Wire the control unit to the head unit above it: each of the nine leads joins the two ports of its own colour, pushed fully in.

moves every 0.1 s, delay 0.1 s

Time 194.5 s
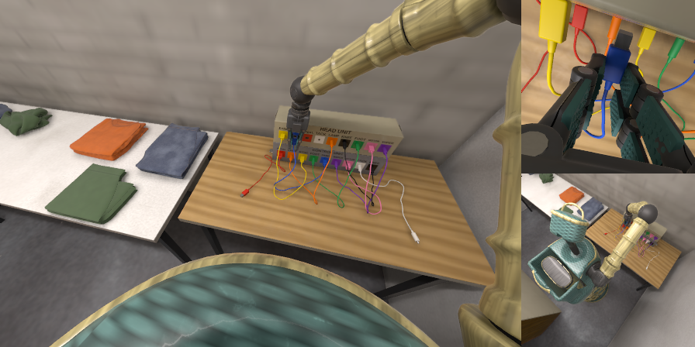C549 R535629407501600502597500478017e582499322

hold
R500500500
R500500502
R499499504
R500499505500501500500
R501500506
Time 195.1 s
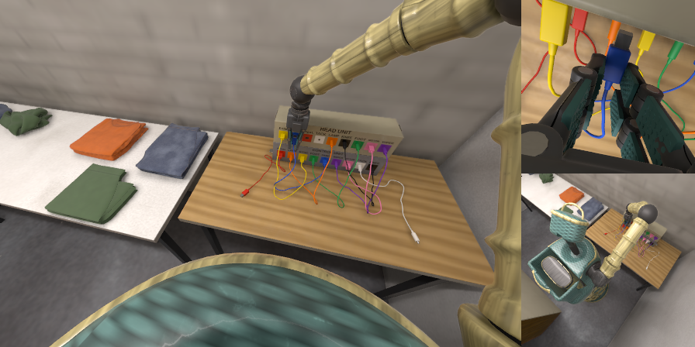C549 R535629408501600502597500478017e582499323

R501500506
R501500506
R501500506
R501500507
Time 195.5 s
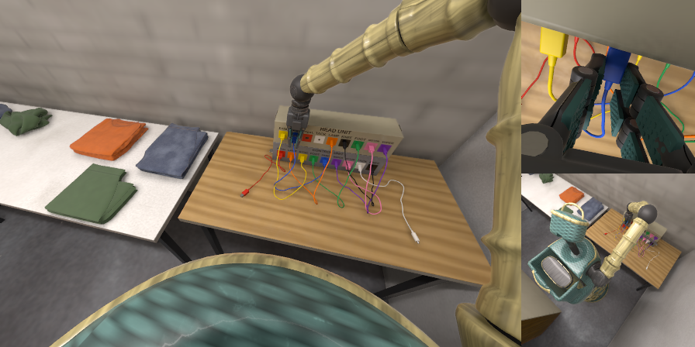C549 R536629410500600502597500477017e581500324

R502500508
R502500509
R502500510
R503500512
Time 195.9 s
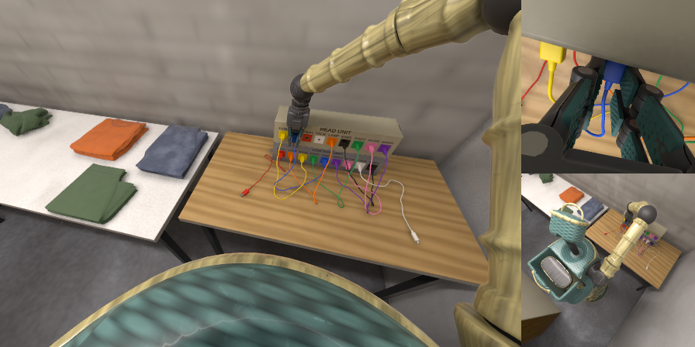C549 R536629412500600501597500477017e582502325

R503500514
R503500514
R503500515
R504500517
